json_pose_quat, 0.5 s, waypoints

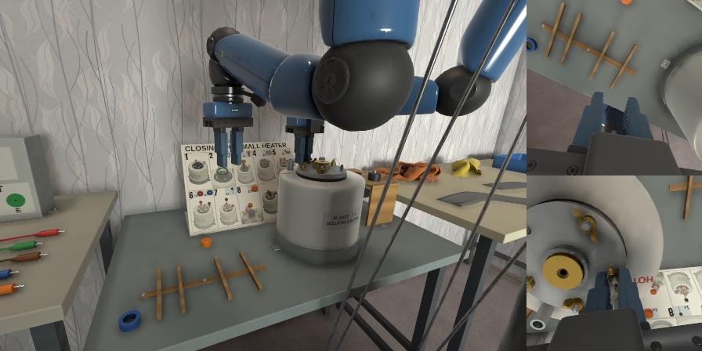R 410 46 256, 0 0 -100, -9 100 0, 13. L 348 273 279, 0 0 -100, 31 -95 0, 26. Base. Camera -169 406 394, 89 -37 -27, -38 -93 2
{"right": {"position": [0.410, 0.046, 0.256], "rotation": [0.001, -0.045, 0.999, 0.000], "gripper": 0.013}, "left": {"position": [0.348, 0.273, 0.279], "rotation": [0.002, 0.988, 0.156, -0.001], "gripper": 0.026}, "base": [0.000, 0.000, 0.000]}

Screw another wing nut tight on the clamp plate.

{"right": {"rotation": [0.002, 0.055, 0.999, 0.000]}, "left": {"position": [0.348, 0.273, 0.280]}}
